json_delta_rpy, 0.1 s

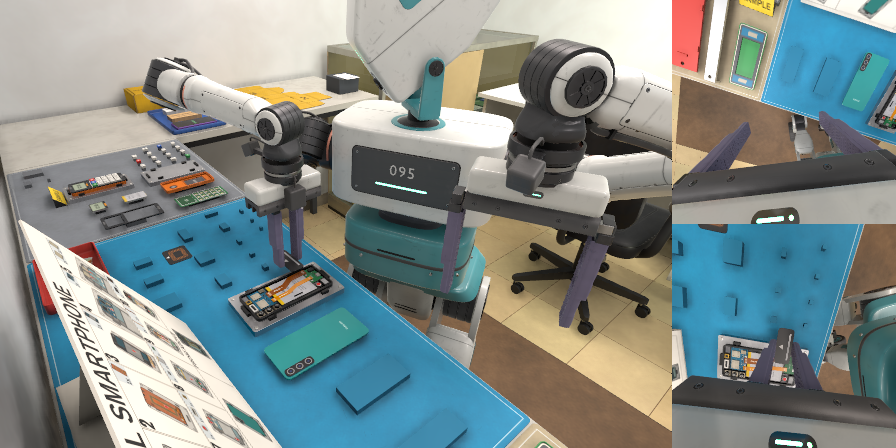R 288 -168 45, 0 -1 -100, -91 42 0, 28. L 393 213 171, 0 0 -100, 0 -100 0, 128. Base. Camera 840 198 514, -77 -37 -52, -44 90 0

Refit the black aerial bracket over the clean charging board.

{"right": {"position": {"x": 1.6, "y": 18.3, "z": 0.1}, "rotation": {"roll": -0.4, "pitch": -0.2, "yaw": 0.2}, "grip": 0.19}}
